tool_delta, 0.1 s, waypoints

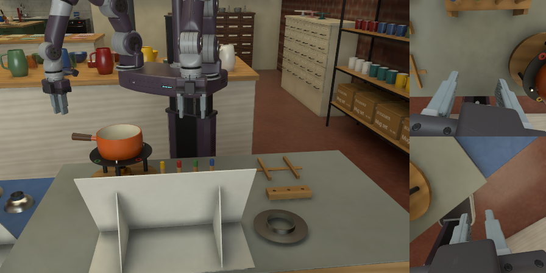R -558 407 1251, 0 100 0, -92 0 38, 25. L -43 356 1052, 0 100 1, -99 0 11, 60. Base. Camera 645, 0 38 92, 100 1 0

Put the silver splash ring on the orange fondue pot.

R500501500 L500501500 B504514463
